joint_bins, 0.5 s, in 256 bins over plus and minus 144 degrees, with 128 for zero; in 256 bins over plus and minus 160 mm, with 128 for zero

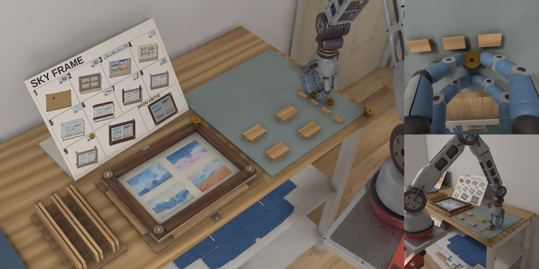R joints 35 38 115 0 27 -22, 693 -286 824, 0 0 -100, 97 -22 0, 19, tips 18 -16 146, 18 18 146, -18 6 142, -18 -5 142. Torso joints 403. Base. Camera 155 914 1919, 45 -53 -72, -76 -65 0

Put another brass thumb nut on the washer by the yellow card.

126 125 130 128 129 124 8 128 128 128 128 128 128 128 128 128 128 128 128 128 128 128 128
